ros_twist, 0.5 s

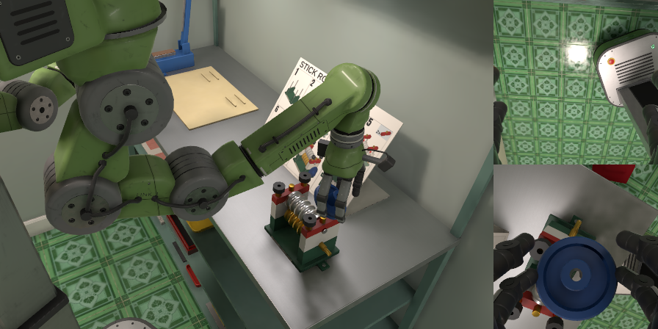R 393 -418 222, 1 -9 -100, -100 -7 0, 70, tips 18 -43 146, 18 43 146, -18 44 146, -18 -44 146. L 419 257 207, 0 0 -100, -38 -92 0, 126, tips 18 74 147, 18 -74 147, -18 -74 147, -18 74 147. Base. Camera -215 -596 809, 64 43 -63, 57 -82 2

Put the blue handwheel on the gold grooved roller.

right_twist: {linear: {x: -0.051, y: -0.102, z: -0.157}, angular: {x: 1.00, y: -0.09, z: -0.50}}
right_gripper: {position: 0.070}
right_thumb: {thumb_x: 0.000, thumb_y: 0.000, thumb_z: 0.000}
right_index: {index_x: 0.000, index_y: 0.000, index_z: 0.000}
right_middle: {middle_x: 0.000, middle_y: 0.000, middle_z: 0.000}
right_ring: {ring_x: 0.000, ring_y: 0.000, ring_z: 0.000}
left_twist: {linear: {x: 0.000, y: -0.001, z: 0.000}, angular: {x: 0.00, y: 0.00, z: 0.00}}
left_gripper: {position: 0.126}
left_thumb: {thumb_x: 0.000, thumb_y: 0.000, thumb_z: 0.000}
left_index: {index_x: 0.000, index_y: 0.000, index_z: 0.000}
left_middle: {middle_x: 0.000, middle_y: 0.000, middle_z: 0.000}
left_ring: {ring_x: 0.000, ring_y: 0.000, ring_z: 0.000}
cmd_vel: {linear: {x: 0.000, y: 0.000}, angular: {z: 0.000}}
